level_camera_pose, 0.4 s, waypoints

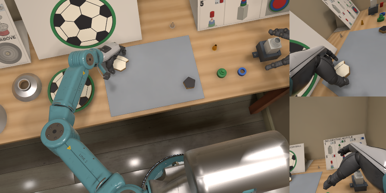R 407 1081 430, -78 59 20, 15 -13 98, 96, tips 15 -12 123, 21 106 124, 4 106 125. L -101 1305 468, 23 97 -13, -48 0 -88, 47, tips 15 -4 124, 15 -89 125, 6 -43 74. Base. Camera 1352, 0 97 25, 100 0 0
R602770357422559520515487598096t500500500i500500500m500500500 L475826367523597487452500412047t500500500i500500500m500500500 B500500500

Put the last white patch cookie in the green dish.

L475832369523597487452500412047m500500499
